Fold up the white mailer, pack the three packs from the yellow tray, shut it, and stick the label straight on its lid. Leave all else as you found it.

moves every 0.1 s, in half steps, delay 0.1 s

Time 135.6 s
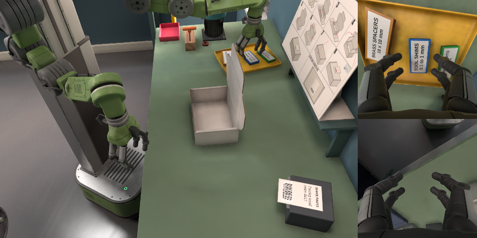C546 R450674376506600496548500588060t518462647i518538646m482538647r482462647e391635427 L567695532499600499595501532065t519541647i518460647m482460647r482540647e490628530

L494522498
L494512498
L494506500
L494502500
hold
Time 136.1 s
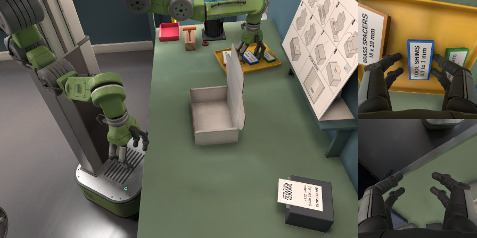C546 R450674376506600496548500588060t518462647i518538646m482538647r482462647e391635427 L566700532500600500595500532065t519541647i518460647m482460647r482541647e489630530

Li500499500
hold
Lt500497500i500503500m500503500r500497500
Lt500492500i500508500m500508500r500492500
Lt500488500i500512500m500512500r500488500
Lt500488500i500512500m500511500r500488500
Lt500497499i500504499m500504499r500496499
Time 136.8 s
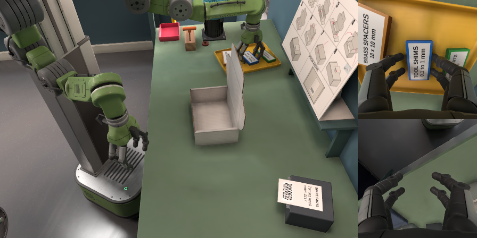C546 R450674376506600496548500588060t518462647i518538646m482538647r482462647e391635427 L566700532500600500595500532048t519532647i518467647m482469647r482534647e489630530

L498502499t500495498i500509498m500508498r500492498
Lt500491497i500515496m500514496r500486496
Lt500490498i500516497m500514497r500485497
Lt500490498i500515497
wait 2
L497498501
L497494501
L497484501
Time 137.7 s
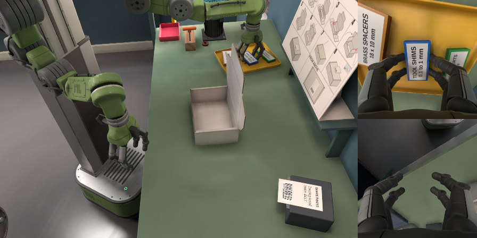C546 R450674376506600496548500588060t518462647i518538646m482538647r482462647e391635427 L566700532500600500595500532044t519530646i518469646m482471646r482531646e489630530

L498470499
L496450499
L496438499
L497442501
L498454499
